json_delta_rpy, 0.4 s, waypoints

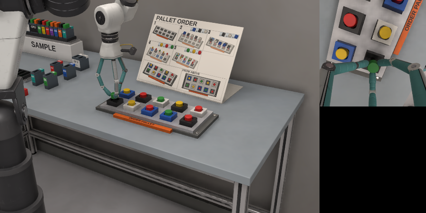R 429 -289 63, 0 0 -100, -67 75 0, 21, tips 0 -16 199, 15 9 199, -15 8 199. Base. Camera -913 -324 675, 89 -9 -45, -11 -99 -2

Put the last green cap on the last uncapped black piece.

{"arm": {"position": {"x": 0.1, "y": -1.8, "z": -9.5}, "grip": 0.04, "thumb": {"thumb_x": 0.0, "thumb_y": 5.0, "thumb_z": -1.0}, "index": {"index_x": -10.0, "index_y": -5.0, "index_z": -4.0}, "middle": {"middle_x": 9.3, "middle_y": -4.8, "middle_z": -3.3}}, "base": {"forward": 0.0, "left": -0.1, "turn_left": 0.0}}
